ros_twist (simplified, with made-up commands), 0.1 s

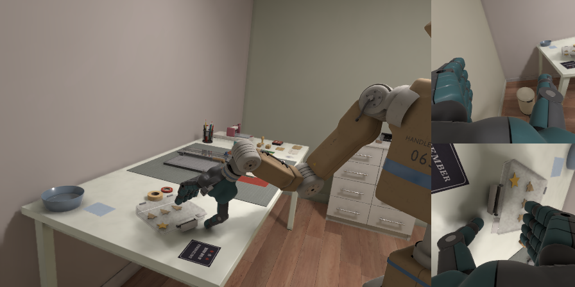R 549 -459 59, 32 -48 -82, 42 -70 57, 90, tips 0 -59 180, 43 57 184, 14 57 184, -14 57 184, -43 57 184. L 624 268 261, 77 -63 -10, -64 -73 -24, 156, tips 0 97 180, 43 -93 183, 14 -93 183, -14 -93 183, -43 -93 183. Camera 898 347 510, -43 -87 -24, -90 42 7

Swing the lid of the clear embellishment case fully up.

right_twist: {linear: {x: 0.011, y: -0.051, z: 0.006}, angular: {x: -0.08, y: -0.05, z: 0.03}}
right_gripper: {position: 0.092}
right_thumb: {thumb_x: 0.000, thumb_y: 0.000, thumb_z: 0.000}
right_index: {index_x: 0.000, index_y: 0.000, index_z: 0.000}
right_middle: {middle_x: 0.000, middle_y: 0.000, middle_z: 0.000}
right_ring: {ring_x: 0.000, ring_y: 0.000, ring_z: 0.000}
right_little: {little_x: 0.000, little_y: 0.000, little_z: 0.000}
left_twist: {linear: {x: 0.000, y: 0.000, z: 0.000}, angular: {x: 0.00, y: 0.00, z: 0.00}}
left_gripper: {position: 0.156}
left_thumb: {thumb_x: 0.000, thumb_y: 0.000, thumb_z: 0.000}
left_index: {index_x: 0.000, index_y: 0.000, index_z: 0.000}
left_middle: {middle_x: 0.000, middle_y: 0.000, middle_z: 0.000}
left_ring: {ring_x: 0.000, ring_y: 0.000, ring_z: 0.000}
left_little: {little_x: 0.000, little_y: 0.000, little_z: 0.000}
